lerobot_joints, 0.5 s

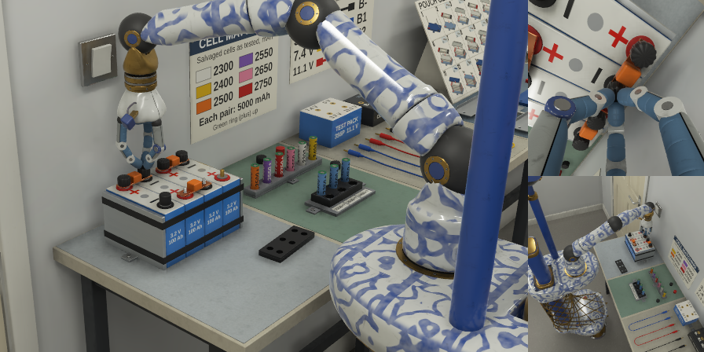R joints 6 55 37 59 -31 75 26, 647 122 155, 1 0 -100, 100 1 1, 4, tips 0 -10 146, 9 5 146, -9 5 146. Torso joints 579. Base. Camera -502 1179 853, 57 -70 -43, -77 -63 2
{"j1.pos": 5.6, "j2.pos": 54.9, "j3.pos": 37.4, "j4.pos": 59.0, "j5.pos": -31.1, "j6.pos": 74.7, "j7.pos": 26.2, "grip.pos": 3, "thumb_x.pos": 0.0, "thumb_y.pos": -10.1, "thumb_z.pos": 146.3, "index_x.pos": 8.8, "index_y.pos": 5.0, "index_z.pos": 146.4, "middle_x.pos": -8.8, "middle_y.pos": 5.3, "middle_z.pos": 146.4, "t1.pos": 579.3, "forward.pos": 0.0, "left.pos": 0.0, "turn_left.pos": 0.0}

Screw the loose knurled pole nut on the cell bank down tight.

{"j1.pos": -0.2, "j2.pos": 52.6, "j3.pos": 24.3, "j4.pos": 58.9, "j5.pos": -20.5, "j6.pos": 72.1, "j7.pos": 83.3, "grip.pos": 6, "thumb_x.pos": 0.0, "thumb_y.pos": -11.8, "thumb_z.pos": 147.3, "index_x.pos": 9.9, "index_y.pos": 7.0, "index_z.pos": 148.3, "middle_x.pos": -11.7, "middle_y.pos": 5.4, "middle_z.pos": 147.4, "t1.pos": 578.1, "forward.pos": 0.1, "left.pos": 0.0, "turn_left.pos": 0.0}
